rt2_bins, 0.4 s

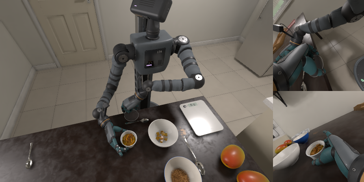R 457 -247 782, 39 84 -37, 92 -34 20, 95, tips 12 7 126, 26 143 97, 3 91 126, -15 93 124, -29 104 102. L 264 -196 759, 0 0 -100, 0 100 0, 43, tips 16 -6 124, 15 -85 125, 6 -44 70, -10 -41 62, -21 -39 57. Camera 764 -272 1464, -67 16 -73, 25 97 -1

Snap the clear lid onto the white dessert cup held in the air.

0 128 128 128 128 128 128 52 129 141 128 128 128 128 128 125 128 129 120 128 128 128 128 128 128 128 128 128 128 181 128 128 128 128 128 128 128 128 128 128 128 128 128 128 128
